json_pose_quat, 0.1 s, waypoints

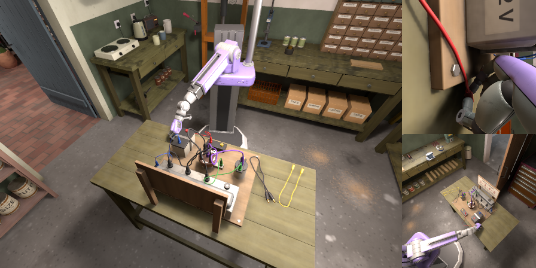R 592 -332 845, 19 -57 -80, 95 32 0, 0, tips 18 35 103, 19 59 103, 6 35 84, -9 30 76, -17 31 67. Base. Camera 1401 -17 1762, -69 -10 -72, -12 99 -2
{"arm": {"position": [0.592, -0.332, 0.845], "rotation": [0.259, 0.553, 0.770, -0.187], "gripper": 0.000, "thumb": [0.018, 0.035, 0.103], "index": [0.019, 0.059, 0.103], "middle": [0.006, 0.035, 0.084], "ring": [-0.009, 0.030, 0.076], "little": [-0.017, 0.031, 0.067]}, "base": [0.000, 0.000, 0.000]}

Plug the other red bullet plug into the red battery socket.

{"arm": {"position": [0.592, -0.332, 0.853], "rotation": [0.259, 0.552, 0.770, -0.188], "thumb": [0.019, 0.038, 0.101], "index": [0.020, 0.055, 0.101], "middle": [0.006, 0.033, 0.080], "ring": [-0.009, 0.029, 0.072], "little": [-0.015, 0.030, 0.063]}, "base": [0.000, 0.001, 0.000]}
